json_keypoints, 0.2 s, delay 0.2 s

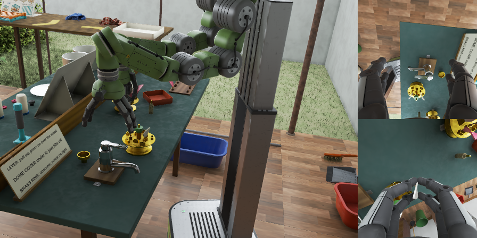R 451 -19 190, -13 -17 -98, -60 -77 21, 0, tips 19 -6 145, 18 7 146, -18 6 146, -18 -7 146. L 500 437 293, 0 0 -100, 96 -28 0, 126, tips 18 74 147, 18 -74 147, -18 -74 147, -18 74 147. Base. Camera 422 1431 796, -12 -89 -43, -99 11 6
{"right": {"points": [466.4, 2.2, 307.7, 457.2, -10.8, 188.3, 445.2, -26.2, 192.6], "thumb": [18.7, -5.8, 145.4], "index": [18.4, 6.8, 145.6], "middle": [-18.4, 6.1, 146.0], "ring": [-18.4, -6.5, 145.8]}, "left": {"points": [499.9, 437.3, 412.8, 569.9, 416.8, 292.8, 429.5, 457.4, 292.9], "thumb": [18.4, 74.0, 146.6], "index": [18.4, -74.1, 146.5], "middle": [-18.4, -74.1, 146.5], "ring": [-18.4, 74.1, 146.5]}, "base": [0.0, 0.0, 0.000]}

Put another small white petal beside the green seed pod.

{"right": {"points": [444.7, 111.5, 298.8, 436.7, 93.3, 180.0, 427.8, 76.0, 185.0], "thumb": [18.4, 11.7, 134.8], "index": [18.4, -19.8, 128.9], "middle": [-18.4, -21.5, 129.2], "ring": [-18.4, 20.0, 129.1]}, "left": {"points": [500.0, 437.4, 412.7, 570.0, 416.9, 292.7, 429.7, 457.5, 292.8]}}
